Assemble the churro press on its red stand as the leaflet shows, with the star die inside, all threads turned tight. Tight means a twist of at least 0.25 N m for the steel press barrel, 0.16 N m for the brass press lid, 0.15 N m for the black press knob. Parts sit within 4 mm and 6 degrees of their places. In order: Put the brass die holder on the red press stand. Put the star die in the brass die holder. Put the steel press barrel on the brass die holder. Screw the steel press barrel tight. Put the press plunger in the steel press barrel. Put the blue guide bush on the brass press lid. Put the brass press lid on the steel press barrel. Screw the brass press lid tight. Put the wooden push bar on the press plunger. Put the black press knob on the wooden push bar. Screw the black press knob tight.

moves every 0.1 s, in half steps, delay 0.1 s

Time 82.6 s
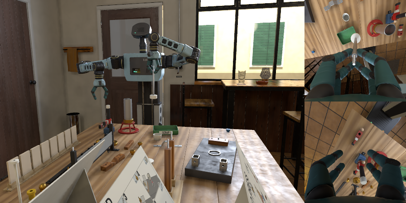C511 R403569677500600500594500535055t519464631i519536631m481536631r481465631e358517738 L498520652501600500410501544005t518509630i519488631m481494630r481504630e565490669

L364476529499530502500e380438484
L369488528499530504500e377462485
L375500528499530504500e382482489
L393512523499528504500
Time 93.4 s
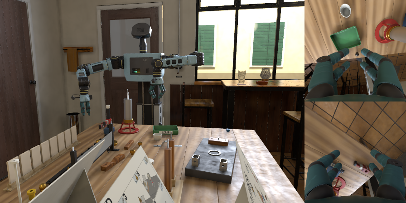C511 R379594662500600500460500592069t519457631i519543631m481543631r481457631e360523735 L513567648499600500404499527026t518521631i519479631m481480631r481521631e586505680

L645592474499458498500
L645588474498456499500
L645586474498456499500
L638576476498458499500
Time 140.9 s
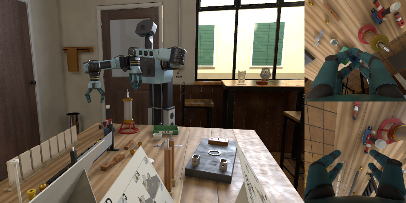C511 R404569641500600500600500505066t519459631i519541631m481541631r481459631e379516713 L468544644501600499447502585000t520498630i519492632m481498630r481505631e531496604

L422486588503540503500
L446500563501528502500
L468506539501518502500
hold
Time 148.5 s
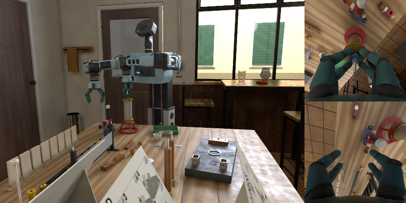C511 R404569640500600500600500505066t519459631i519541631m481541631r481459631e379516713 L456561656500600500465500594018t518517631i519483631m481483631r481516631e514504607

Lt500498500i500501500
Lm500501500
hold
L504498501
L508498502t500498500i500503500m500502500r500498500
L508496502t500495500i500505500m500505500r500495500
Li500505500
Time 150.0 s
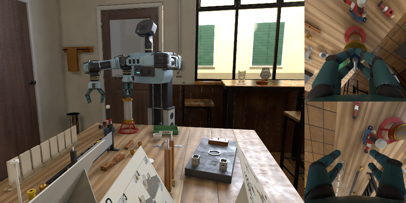C511 R404569640500600500600500505066t519459631i519541631m481541631r481459631e379516713 L456560656500600500465500594000t519506631i519494631m481493631r481507631e515504607

Lt500491496i500513494m500513494r500487494
Lt500496499i500507497m500508497r500492497
Lt499496498m500506497
Lr500493497
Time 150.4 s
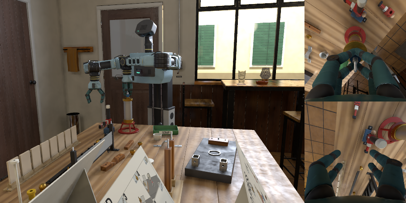C511 R404569640500600500600500505066t519459631i519541631m481541631r481459631e379516713 L456560656500600500465500594000t520503630i519497630m481497630r481504630e515504607

Lt499496498m500507497
hold
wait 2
L504500501
L504502501
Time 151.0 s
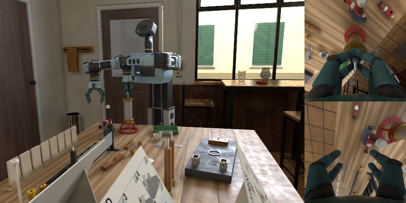C511 R404569640500600500600500505066t519459631i519541631m481541631r481459631e379516713 L456560656500600500465500594000t519503630i519497630m481497630r481504630e515504607

L502506501
L502508501
L502508501
L504508501
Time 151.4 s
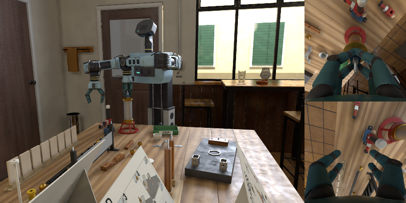C511 R404569640500600500600500505066t519459631i519541631m481541631r481459631e379516713 L456562656500600500465500594000t519503630i519497630m481497630r481504630e515504607

L504506501
hold
hold
hold
L502502501
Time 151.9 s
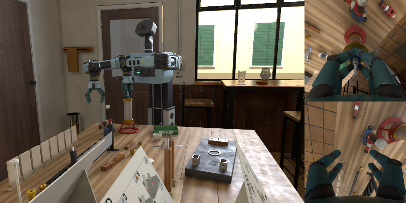C511 R404569640500600500600500505066t519459631i519541631m481541631r481459631e379516713 L456562656500600500465500594000t519503630i519497630m481497630r481504630e515505607

hold
Lt499500499i500502498m500502498r500497498
Lt499507501i500494500m500494500r500506500
Lt499512501i500487501m500488501r500512501
Lt499513501i500486501m500487501r500512501
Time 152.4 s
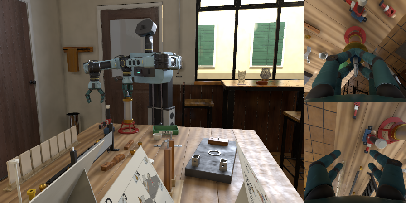C511 R404569640500600500600500505066t519459631i519541631m481541631r481459631e379516713 L456563656500600500465500594000t519508630i519493630m481493630r481508630e515505607

Lt499511501i500487501m500489501r500512501
L503500503t500505500i500495500m500495500r500505500
Lt500501500i500499500m500499500r500501500
Lt500499500
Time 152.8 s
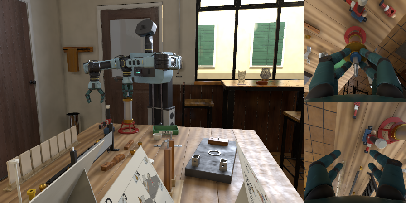C511 R404569640500600500600500505066t519459631i519541631m481541631r481459631e379516713 L456563656500600500465500594019t518518631i519483631m481483631r481517631e515505607

hold
Lt500499500
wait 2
L502486501t500512500i500488500m500488500r500513500
L502466501m500487500
L502436501t500511500i500489500
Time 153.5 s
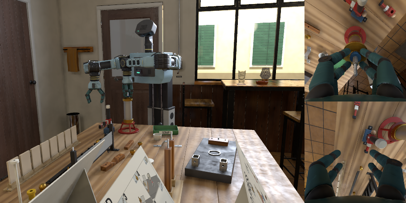C511 R404569640500600500600500505066t519459631i519541631m481541631r481459631e379516713 L456561656500600500465500594032t518525631i519476631m481477631r481524631e515504607

L503410497
L509402484500496500500
L515410463500492500500
L522440431501480498500
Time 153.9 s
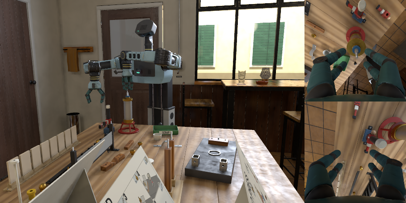C511 R404569641500600500600500505066t519459631i519541631m481541631r481459631e379516713 L457546653499600500464500593042t518529631i519471631m481471631r481529631e518498607

L527476402501470498500
L528520377501460498500
L527554364498456499500
L523584363498452499500
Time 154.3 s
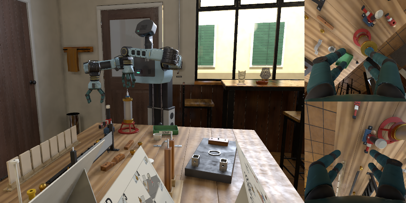C511 R404569640500600500600500505066t519459631i519541631m481541631r481459631e379516713 L461546635500600501446499584042t518529631i519471631m481471631r481529631e530500604

L520604368498452499500
L515618377498450499500
L513628385498452499500
L512634389498452499500e516550501
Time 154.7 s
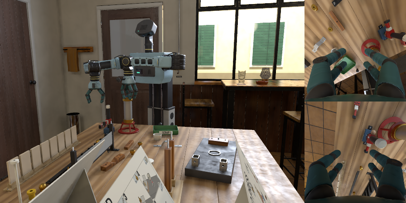C511 R404569640500600500600500505066t519459631i519541631m481541631r481459631e379516713 L463564614500600502425499566042t518529631i519471631m481471631r481529631e539508602

L510638393496452501500e508548502
L508638394496450501500
L507636396496452501500
L507628404498452501500
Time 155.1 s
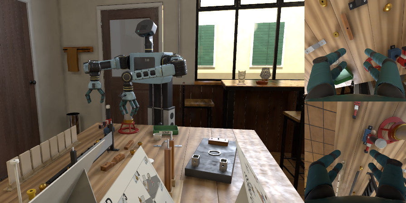C511 R404569640499600500600501505066t519459631i519541631m481541631r481459631e379516713 L464587597501600502410500543042t518529631i519471631m481471631r481529631e539516603

L506614416498456501500
L504588437496464501500
L502562457496474501500
L500536477
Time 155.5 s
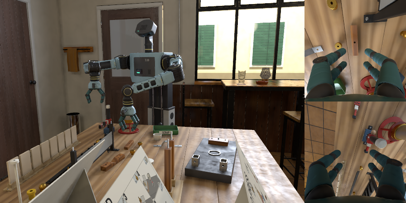C511 R404569640499600500600501505066t519459631i519541631m481541631r481459631e379516713 L465603584501600501403501523042t518529631i519471631m481471631r481529631e535523604

L500518492498492501500
hold
hold
hold
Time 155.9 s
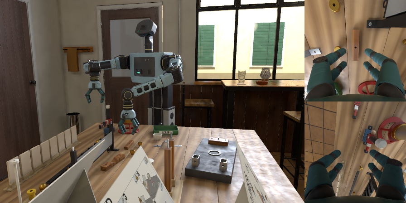C511 R404569640500600500600500505066t519459631i519541631m481541631r481459631e379516713 L465605583500600500402500519042t518529631i519471631m481471631r481529631e534524605

L501506502498500501500
L501516502
L500534500
L500546500
L500546500
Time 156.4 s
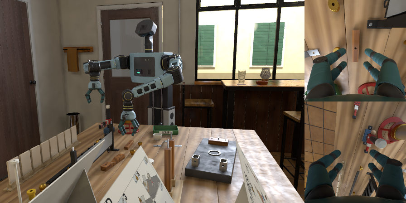C511 R404569640500600500600500505066t519459631i519541631m481541631r481459631e379516713 L465608583500600500402500519042t518529631i519471631m481471631r481529631e533526605

L500536500
hold
hold
L501502502
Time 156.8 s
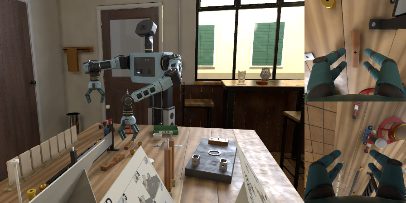C511 R404569640500600500600500505066t519459631i519541631m481541631r481459631e379516713 L465614583500600500402500519042t518529631i519471631m481471631r481529631e531529606

hold
hold
hold
L499506502
L501516502
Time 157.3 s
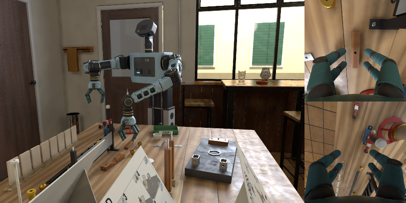C511 R404569640500600500600500505066t519459631i519541631m481541631r481459631e379516713 L465615583500600500402500519042t518529631i519471631m481471631r481529631e531529606

L501532502
L501544502t500495500i500505500m500505500r500495500
L502542501
L501534502t500495500r500495500
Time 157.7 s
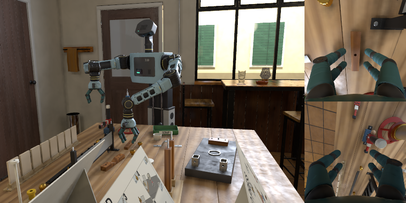C511 R404569640500600500600501505066t519459631i519541631m481541631r481459631e379516713 L465620583500600500402500519038t518527631i519473631m481472631r481528631e529532608

Lt500495500i500505500m500505500r500495500
L501508502t500495500i500505500m500505500r500495500
Lt500495500m500505500r500495500
Lt500495500i500505500m500505500r500495500
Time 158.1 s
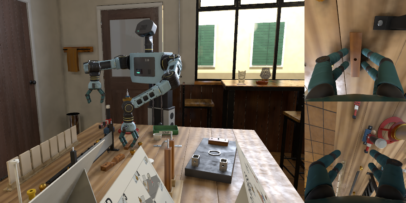C511 R404569640500600500600500505066t519459631i519541631m481541631r481459631e379516713 L465623583500600500402500519026t518521631i519478631m481478631r481522631e528533608

Lt500495500i500505500m500505500r500495500
Lt500498500m500505500r500495500
Lt500497499i500504499m500504499r500495499
Lt500491497i500513495m500513495r500487495
Lt500485494i500522490m500522490r500478490
Lt500484493i500524489m500524489r500476488
hold
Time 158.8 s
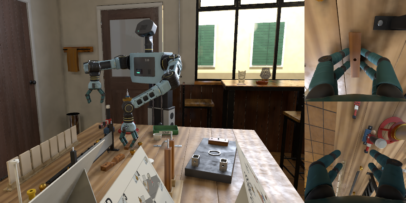C511 R404569640500600500600500505066t519459631i519541631m481541631r481459631e379516713 L465624583500600500402500519018t518517631i519482631m481482631r481517631e528533608

hold
L501484502r500478490
L501468502500502500500
L500436508500506500500
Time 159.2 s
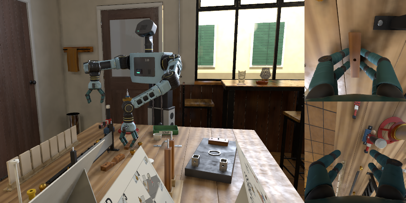C511 R404569640500600500600500505066t519459631i519541631m481541631r481459631e379516713 L465623583500600499402500519018t518516630i519482631m481482631r481517631e529532608

L500406515500514500500
L499374525500534500500
L499354533500556500500
L498342541500576500500
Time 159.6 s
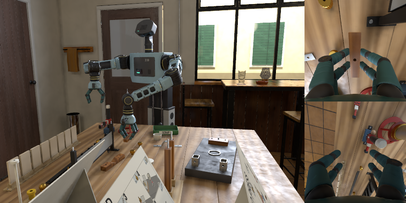C511 R404569640500600500600500505066t519459631i519541631m481541631r481459631e379516713 L464607585499600499405500530018t518516630i519482631m481482631r481517631e535524604

L498340551502588499500e525426486
L496344563501596498500
L494350577501598498500
L492360593501600498500
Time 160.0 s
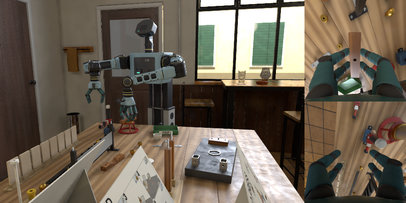C511 R404569640500600500600500505066t519459631i519541631m481541631r481459631e379516713 L463582593498600499430500572018t518516630i519482631m481482631r481517631e540512603

L490368605503600497500
L489378618503600497500
L488386626503600497500
L488396634501600498500
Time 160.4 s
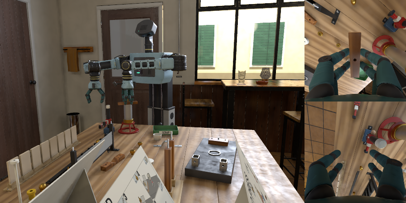C511 R404569640500600500600500505066t519459631i519541631m481541631r481459631e379516713 L461560610499600500479500598018t518516630i519482631m481482631r481517631e538504603

L486406640501600498500
L486420648501600498500
L487436652502598499500e422466517
L487462646502596499500e419474520
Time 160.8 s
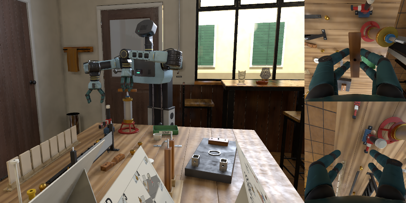C511 R404569640500600500600500505066t519459631i519541631m481541631r481459631e379516713 L459545633499600499535501594018t518516630i519482631m481482631r481517631e527498604

L489488630502588499500
L492508600502572499500
L497516568502552501500
L500514537502530501500
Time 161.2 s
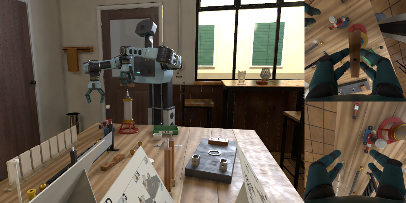C511 R404569641500600500600500505066t519459631i519541631m481541631r481459631e379516713 L457543653500600500573500568018t518516630i519482631m481482631r481517631e516497607

hold
L502502507
hold
hold
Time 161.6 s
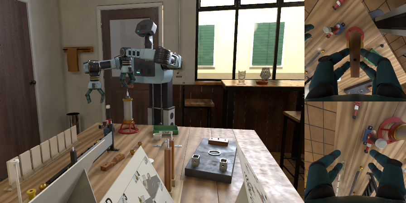C511 R404569640500600500600500505066t519459631i519541631m481541631r481459631e379516713 L456545656500600501579500561018t518516630i519482631m481482631r481517631e515497608

hold
L503504503
L503508505
L505512506
L503514503
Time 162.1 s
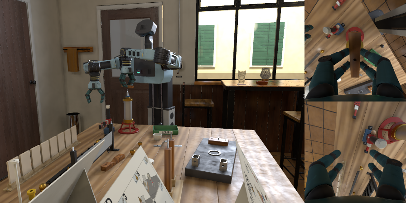C511 R404569640500600500600500505066t519459631i519541631m481541631r481459631e379516713 L456546656500600501579500561018t518516630i519482631m481482631r481517631e515498608

L503514503
L502514501
L502514501
L502514501t500486495i500524489
